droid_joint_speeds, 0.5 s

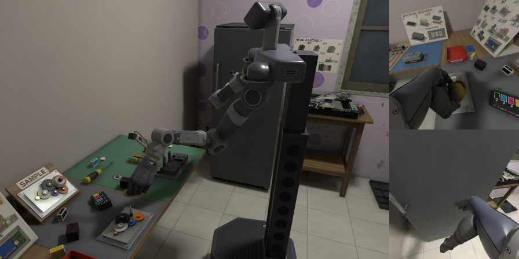R joints 36 50 71 85 -35 -55 31, 180 -765 136, 40 -36 -85, -67 -75 0, 96, tips 15 -12 123, 21 106 124, 4 106 125, -13 107 122, -28 104 102. L joints -14 36 58 90 -43 -65 54, 513 491 110, 44 3 -90, 7 -100 0, 2, tips 18 -34 106, 19 -58 108, 7 -44 68, -10 -41 60, -21 -40 55. Torso joints 633. Base. Camera 130 1273 733, 16 -90 -40, -98 -18 1

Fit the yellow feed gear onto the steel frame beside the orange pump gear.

[0.00, 0.00, 0.00, 0.00, 0.00, 0.00, 0.00, 0.00, 0.000, 0.000, 0.000, 0.000, 0.000, 0.000, 0.000, 0.000, 0.000, 0.000, 0.000, 0.000, 0.000, 0.000, 0.000, 0.11, -0.05, 0.02, -0.16, 0.09, 0.17, -0.04, 1.00, 0.000, 0.000, 0.000, -0.002, 0.003, 0.000, 0.000, 0.000, -0.002, 0.000, 0.000, 0.000, 0.000, 0.000, 0.000, 0.000, 0.000, 0.000, 0.000]
